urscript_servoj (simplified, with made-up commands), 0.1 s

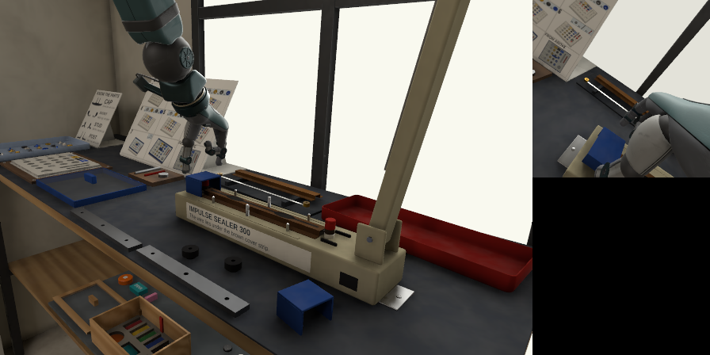R joints 50 34 115 -8 19, 436 -414 117, 18 9 -98, 42 -91 0, 46, tips 15 5 125, 15 88 125, 6 44 74. Torso joints 700. Base. Camera -293 -224 310, 87 -39 -28, -40 -92 3
servoj([0.8787, 0.5941, 2.0103, -0.1334, 0.3283])
rq_move(132)
set_thumb([0.015, 0.005, 0.125])
set_index([0.015, 0.088, 0.125])
set_middle([0.006, 0.044, 0.074])
set_torso([0.700])
set_base([0.000, 0.000, 0.0000])

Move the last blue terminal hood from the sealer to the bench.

servoj([0.8788, 0.6188, 2.0108, -0.1595, 0.3279])
rq_move(131)
set_index([0.016, 0.088, 0.125])
set_base([0.000, 0.000, 0.0003])
